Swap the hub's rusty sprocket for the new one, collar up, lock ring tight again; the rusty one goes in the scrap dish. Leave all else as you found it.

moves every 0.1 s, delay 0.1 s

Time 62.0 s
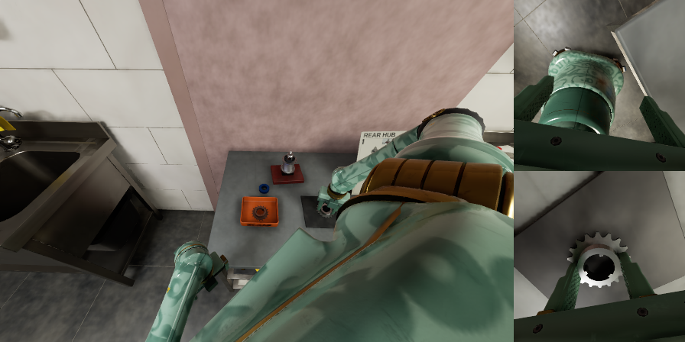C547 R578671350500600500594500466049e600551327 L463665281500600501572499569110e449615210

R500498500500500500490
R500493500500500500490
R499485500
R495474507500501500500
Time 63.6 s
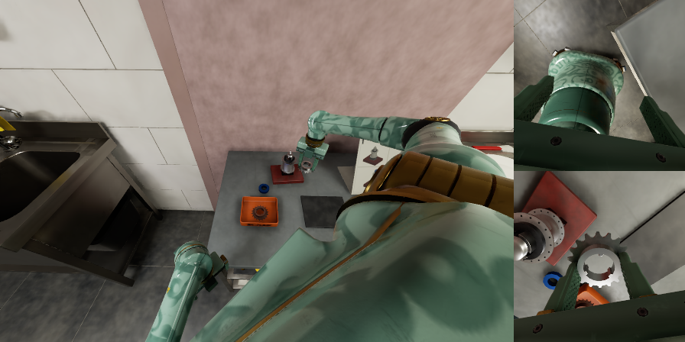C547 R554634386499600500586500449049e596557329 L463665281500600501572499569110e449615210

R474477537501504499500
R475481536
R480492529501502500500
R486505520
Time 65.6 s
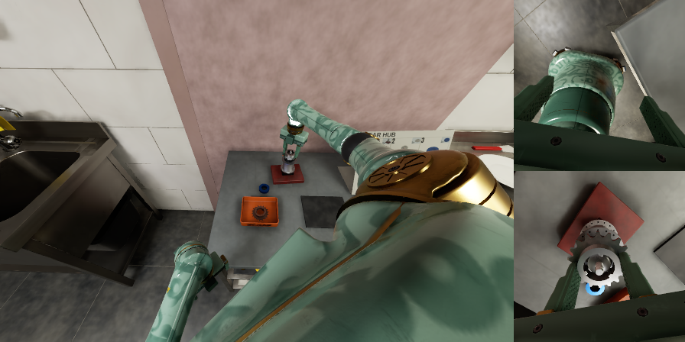C547 R541635405500600499582500442049e570574339 L464665281500600501572499569110e449615210

R500505500
R500505499
R500504499
R500504500
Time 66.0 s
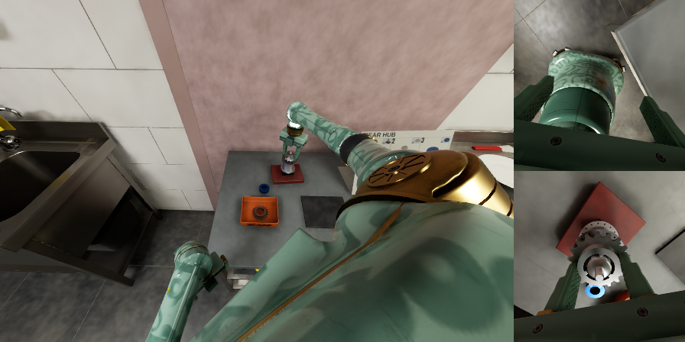C547 R541638405500600499582500442049e569575339 L464665281500600501572499569110e450615210

R500505500
R500504500
R500504499
R500503499
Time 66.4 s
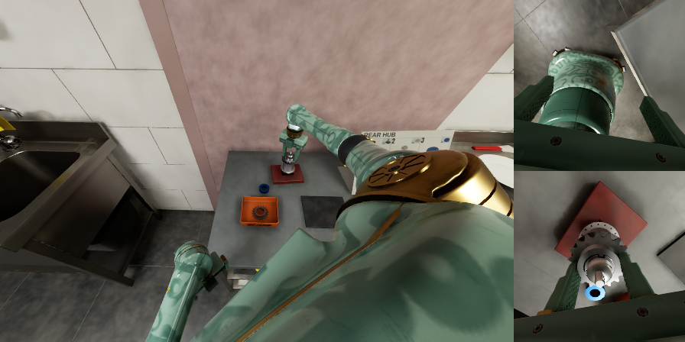C547 R541640405500600499582500442049e568576339 L464665281500600501572499569110e450615210

hold
R500503499500500500500
R500500500
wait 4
R500500500500500500519
hold
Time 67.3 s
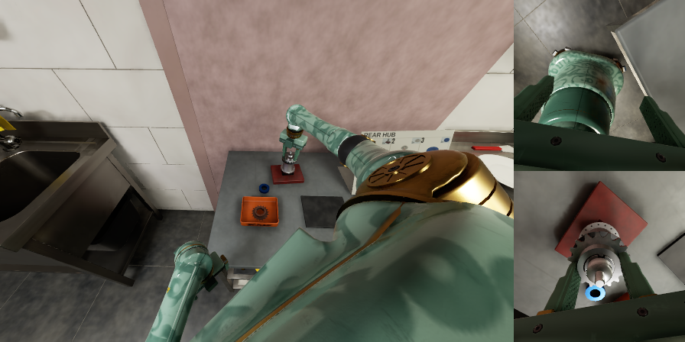C547 R541640405500600500582500442049e568576339 L464665281500600501572499569110e449615210

hold
hold
R500496500
R500489500
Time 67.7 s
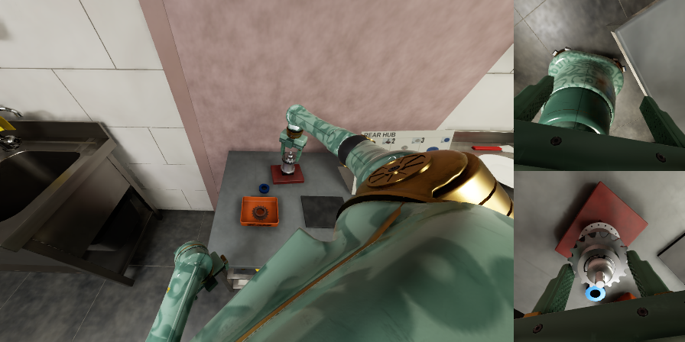C547 R541640405500600500582500442068e568576339 L464665281500600501572499569110e450615210

R500480499500500500508
R500472499
R496473496
R487485490
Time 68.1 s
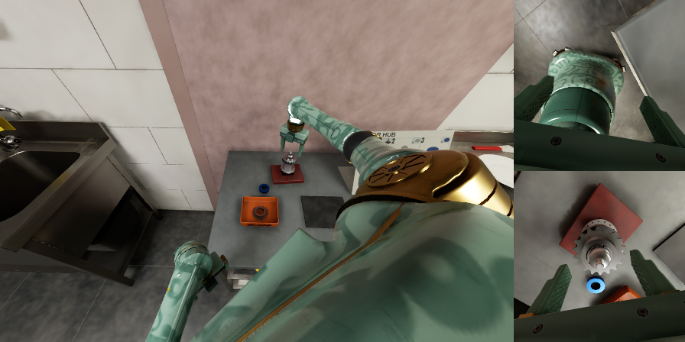C547 R540633405500600500582500442076e571573339 L464665281500600501572499569110e449615210

R478502482
R471518477
R467528474
R466532474
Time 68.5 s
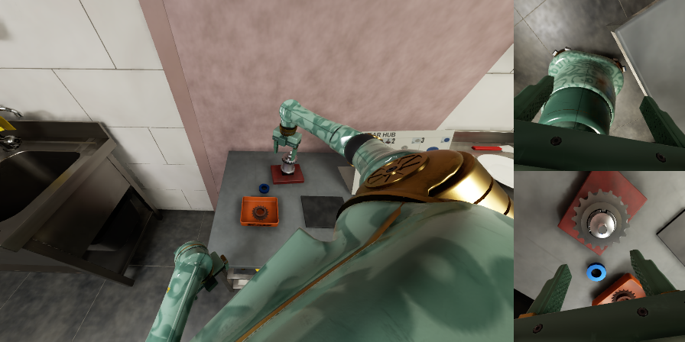C547 R530634397500600500582500442076e572574338 L464665281500600501572499569110e449615210

R467534475
R469535475
R471536477
R476536481
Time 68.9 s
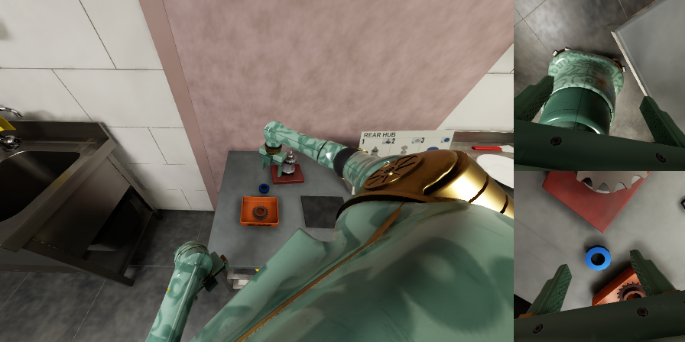C547 R516649386500600500582499442076e566583335 L464665281500600501572499569110e450615210

R483532487
R491524493
R497514497
R500506499
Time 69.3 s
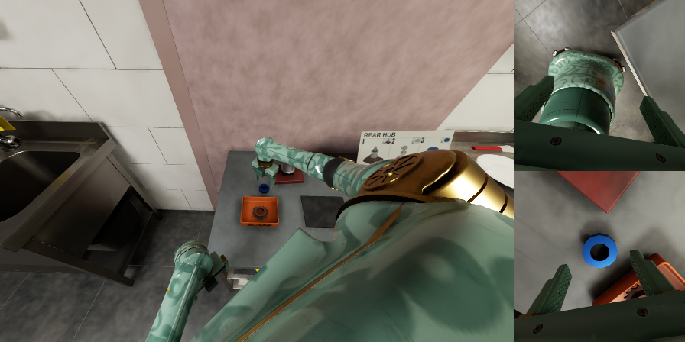C547 R510662381500600499582499442076e560590331 L464665281500600501572499569110e450615210

hold
hold
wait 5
R501505500500497500500
R501512500500495500500
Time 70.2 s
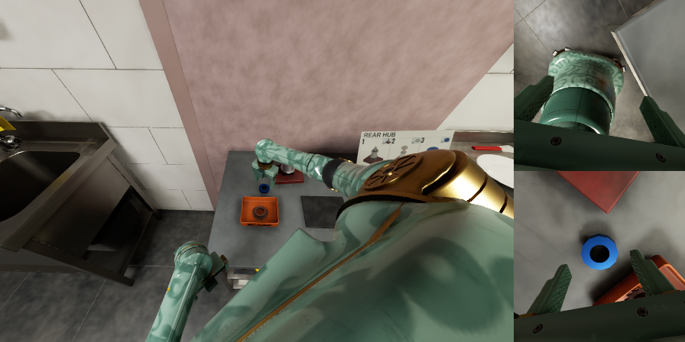C547 R510663381500600500582500442076e559590331 L464665281500600501572499569110e450615210

R500518499500494500500
R500521500501494500500
R500518500
R500512500
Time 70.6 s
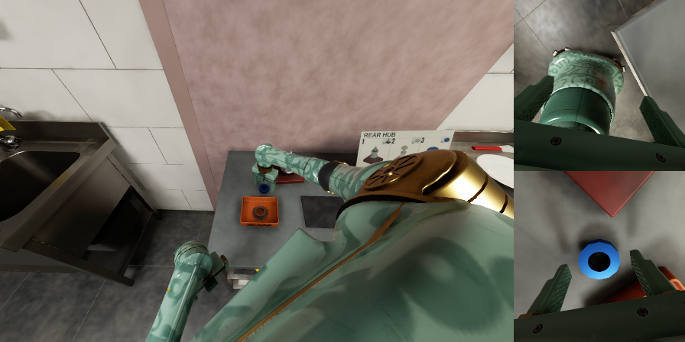C547 R510670381500600500586500449076e556592330 L464665281500600501572499569110e450615210

R500506500
hold
hold
hold
R500499500500500500460
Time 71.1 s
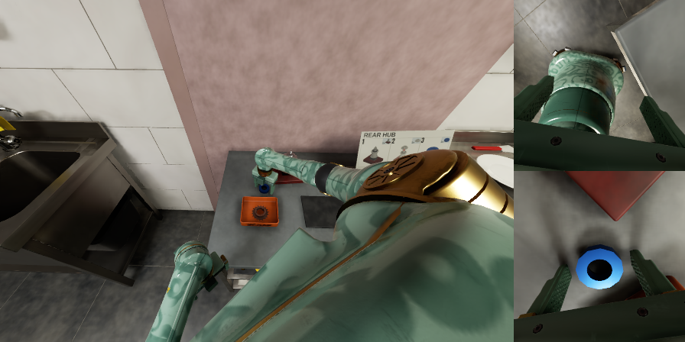C547 R510673381500600500587500450076e554593329 L464665281500600501572499569110e450615210

R500499500500500500460
R500499499500500500460
R500500499500500500490
R500498500500500500490
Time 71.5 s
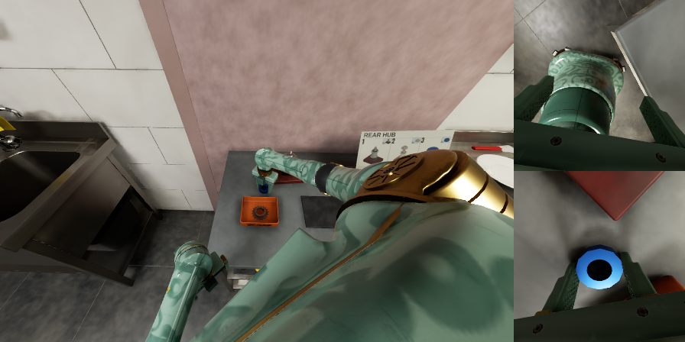C547 R510673381500600500587500450051e554593329 L464665281500600501572499569110e450615210

R500492500500500501490
R500483500
R500469499499498500500
R501456500499496500500
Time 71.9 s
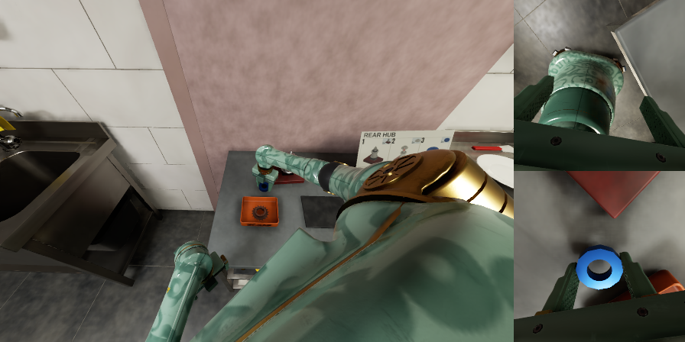C547 R510670381499600501587501450051e557592330 L464665281500600501572499569110e450615210

R501449500499495500500
R501448500499494500500
R502447501499493500500
R504447503499492500500
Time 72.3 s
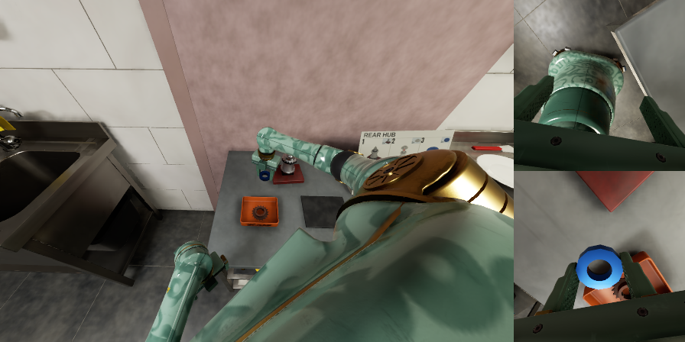C547 R510649381499600500590501456051e565585334 L464665281500600501572499569110e449615210

R506447505500490499500
R509448507500489499500
R515451511499489500500e509478508
R521456516499489500500
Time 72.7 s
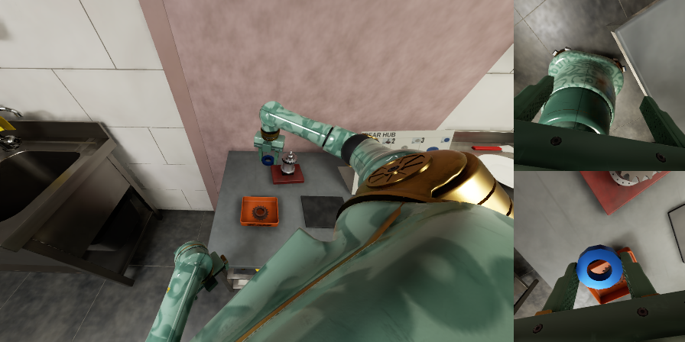C547 R514624384500600501596500471051e570575338 L464665281500600501572499569110e450615210

R528467521499489500500
R534479525500490500500
R538493529500491500500
R539505530500493500500
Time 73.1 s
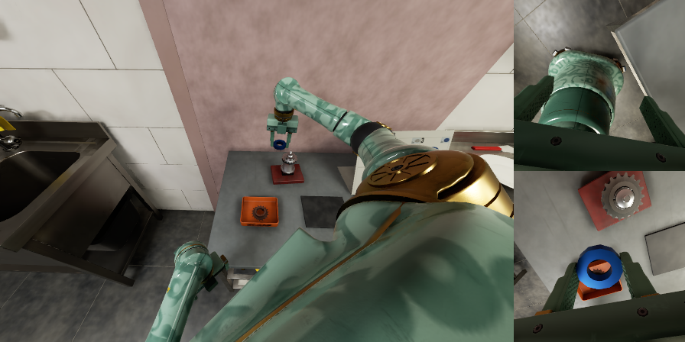C547 R524613392500600500599500485051e574567340 L464665281500600501572499569110e449615210

R533519526501494500500
R526530520501495499500
R517536512501496499500
R508535506501497500500
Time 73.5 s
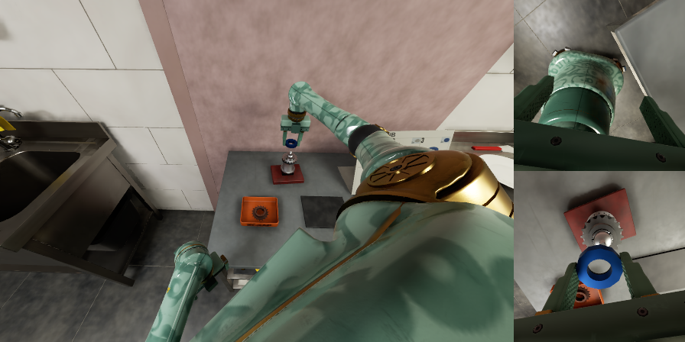C547 R540622404500600499600500496051e573569340 L464665281500600501572499569110e449615210

R503527502
R500518500
R499509499
hold
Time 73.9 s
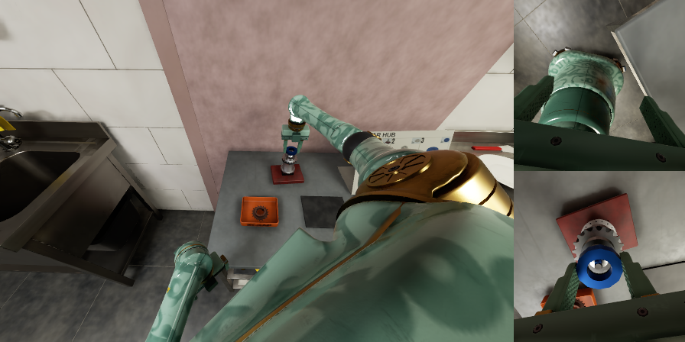C547 R541632405500600499600500498051e570573339 L464665281500600501572499569110e449615210

hold
R500500500
R499502500
R498504500
R499505500501499499500
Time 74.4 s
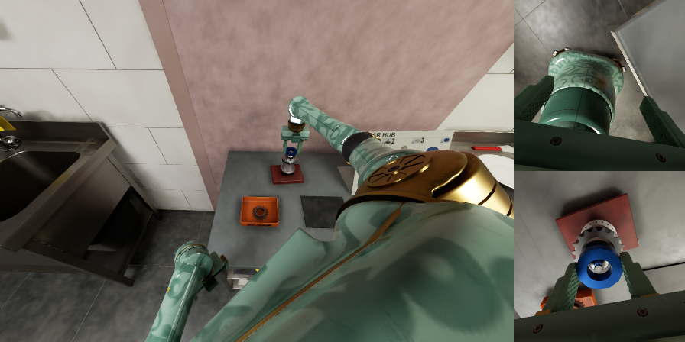C547 R541633405500600500600500497051e570574339 L464665281500600501572499569110e449615210

R500505499
R500505499500500500500
R500505500
R500503500
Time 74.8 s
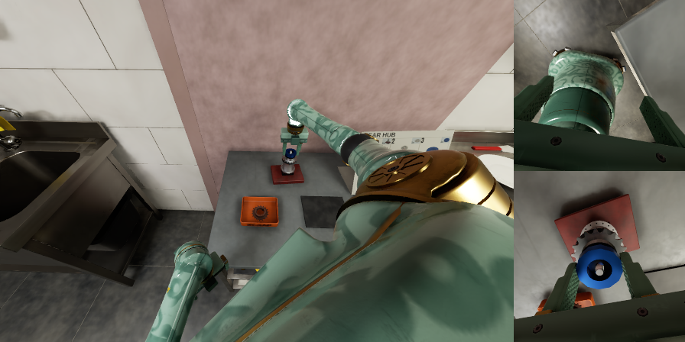C547 R541635405500600500600500498051e569575339 L464665281500600501572499569110e449615210

hold
hold
R500502499500508500500
R500502499500529500500
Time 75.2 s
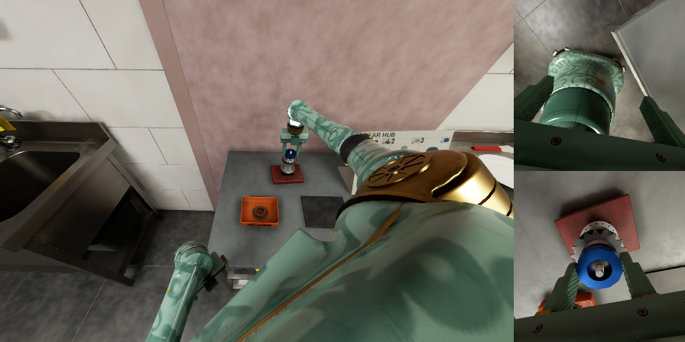C547 R541636405500600500600500498051e569575339 L464665281500600501572499569110e449615210

R499502499500546500500
R499502499500553500500
R499502500500554500500
R499502500500554500500
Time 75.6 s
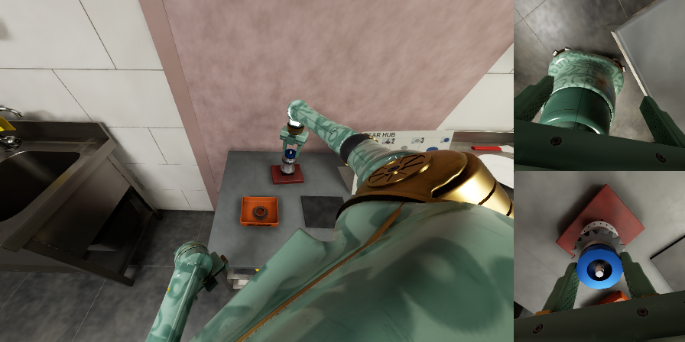C547 R541636405500600500588500453051e569575339 L463665281500600501572499569110e449615210

R499502500500554500500
R499502500500554500500
R499502500500554500500
R499502500500554500500
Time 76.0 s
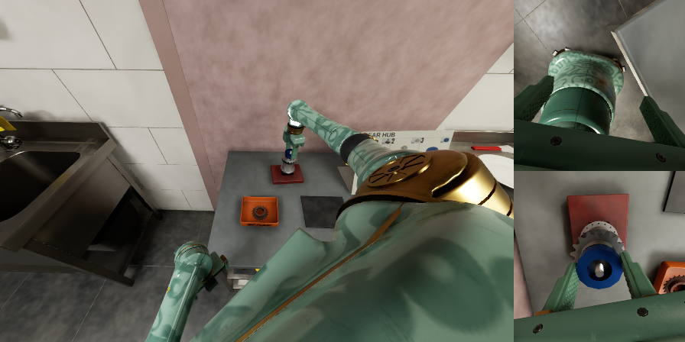C547 R541636405500600500517500402051e569575339 L463665281500600501572499569110e449615210

R499502500500554499500
R499501500500554499500
R499501499500555500500
R499501500500554500500
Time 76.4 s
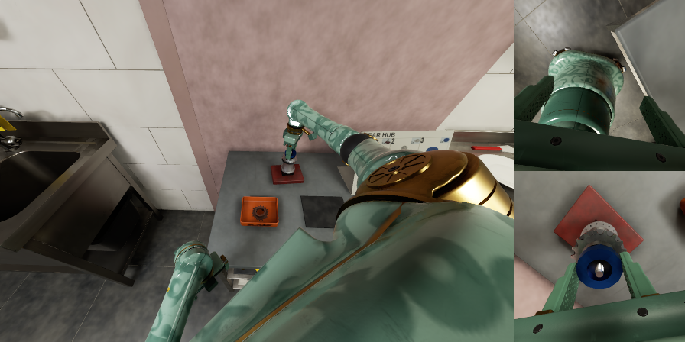C547 R541636405500600500441500419051e569575339 L463665281500600501572499569110e449615210

R499501500500554500500
R500501500500554500500
R500501499500554500500
R500501499500554500500
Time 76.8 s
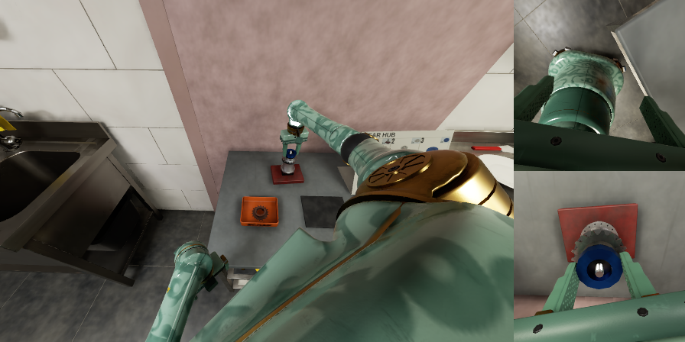C547 R541636405500600500401500486051e570574339 L464665281500600501572499569110e449615210

R500501499500554500500
R500501500500554500500
R500501500500554499500
R500501499500554499500
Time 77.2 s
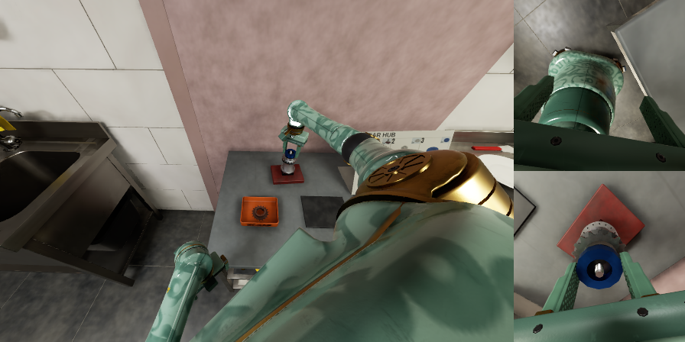C547 R541636405499600500421499562051e570574339 L464665281500600501572499569110e449615210

R500501499500554499500
R501501499500554499500
R501501499500546499500
R501501499500525499500
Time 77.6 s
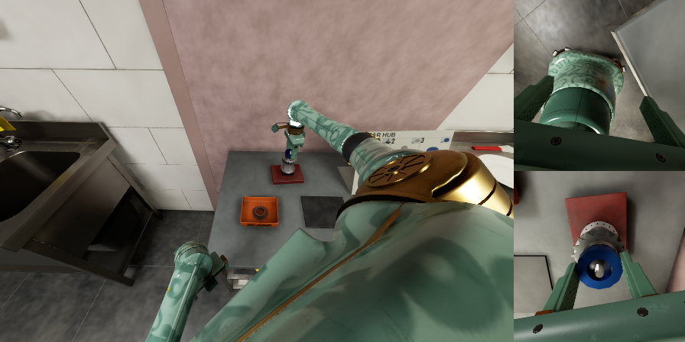C547 R541636405500600500490500599051e570574339 L464665281500600501572499569110e449615210

hold
R500501499500501499500
hold
hold
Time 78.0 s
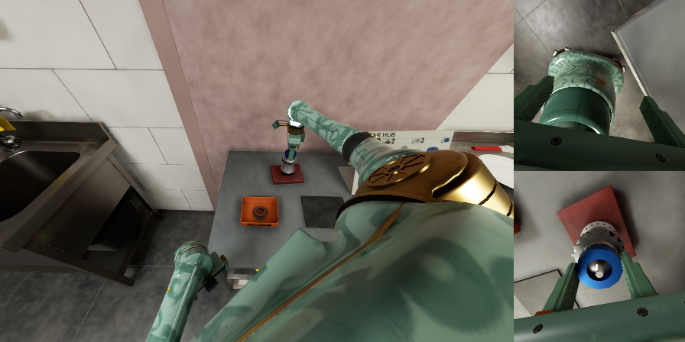C547 R541636405500600501512499599051e570574339 L464665281500600501572499569110e449615210

R500499500500500500500
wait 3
R500500500500500500512
hold
hold
R500499499
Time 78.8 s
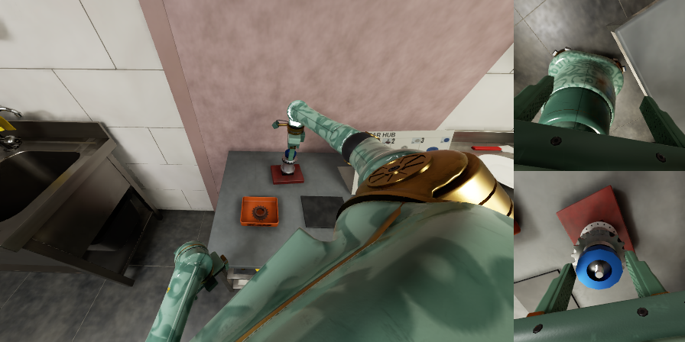C547 R541636405500600501512500599063e570574339 L464665281500600501572499569110e449615210

R500499499500494500500
R501500499500473499500
R501501499499453499500
R500501499499444500500
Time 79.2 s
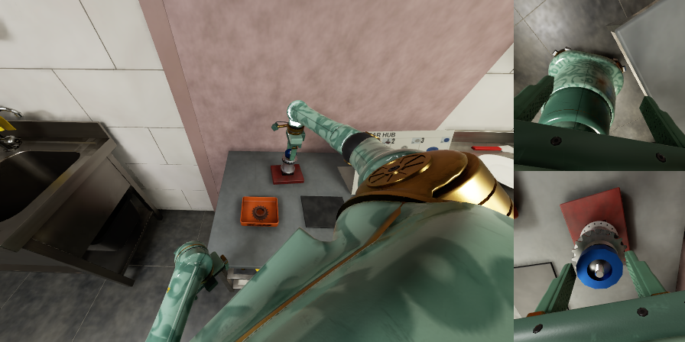C547 R541636405500600500485500599063e570574339 L464665281500600501572499569110e449615210

R500500499500442500500
R501500499500441500500
R501499500500442500500
R500499500500443500500
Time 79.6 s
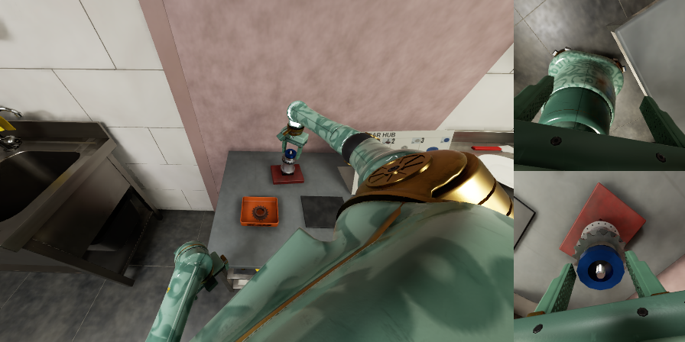C547 R541636405501600500421500561063e570574339 L464665281500600501572499569110e449615210

R500500500500442500500
R500500500500441500500
R500500499500442500500
R500499499500442500500
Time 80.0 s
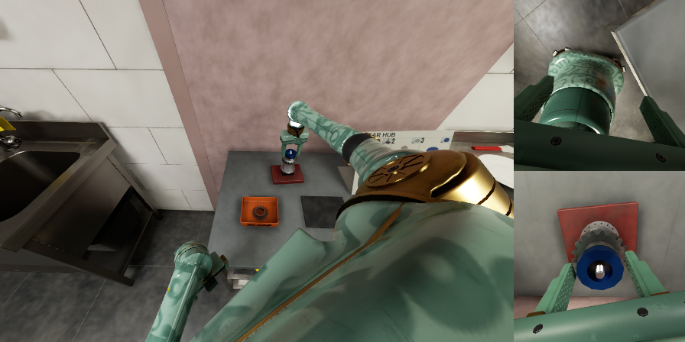C547 R541636405500600501405500469063e570574338 L464665281500600501572499569110e449615210

R500499500500442500500
R500500500500443500500
R500500499500442500500
R500499499500442500500
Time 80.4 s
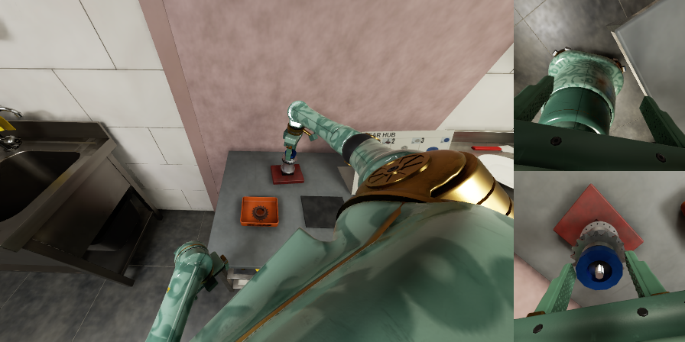C547 R541636405499600501463500407063e570574338 L464665281500600501572499569110e449615210

R500499500500442500500
R500500500500442500500
R500500500500442500500
R500499500500442500500
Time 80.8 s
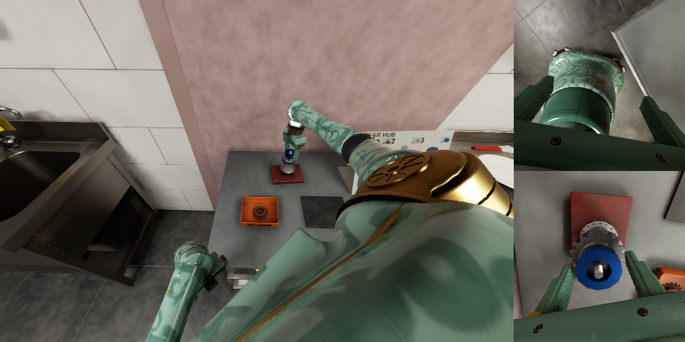C547 R541636405499600500537500407063e570574339 L464665281500600501572499569110e449615210

R500499499500442500500
R500499499500442500500
R500500500500442500500
R500500500500442501500
